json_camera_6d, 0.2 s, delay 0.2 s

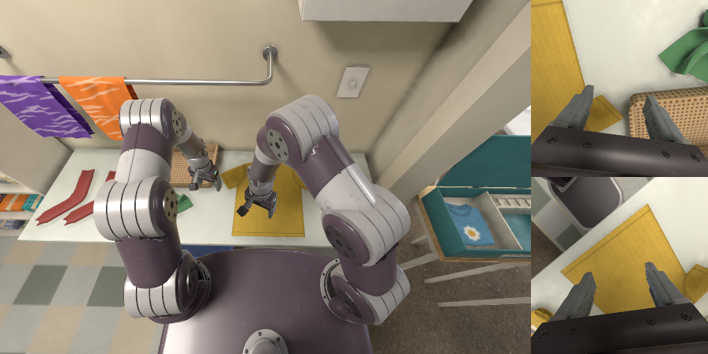R -18 115 771, -3 55 83, -89 -39 23, 74. L -226 31 865, 0 54 84, -95 -26 17, 74. Base. Head 0 57. Camera 875, 0 -54 -84
{"right": {"position": [-0.018, 0.115, 0.771], "rotation": [-0.448, 0.737, -0.507, -0.894, -0.387, 0.227], "gripper": 0.074}, "left": {"position": [-0.226, 0.031, 0.865], "rotation": [-0.310, 0.800, -0.513, -0.951, -0.262, 0.166], "gripper": 0.074}, "base": [0.000, 0.000, 0.000], "head": [0.002, 1.001]}

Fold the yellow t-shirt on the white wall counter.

{"right": {"position": [-0.062, 0.134, 0.787], "rotation": [-0.695, 0.575, -0.432, -0.717, -0.603, 0.350], "gripper": 0.065}, "left": {"position": [-0.213, -0.001, 0.894], "rotation": [-0.495, 0.736, -0.462, -0.869, -0.420, 0.263], "gripper": 0.065}, "base": [0.000, 0.000, 0.000], "head": [0.001, 1.001]}
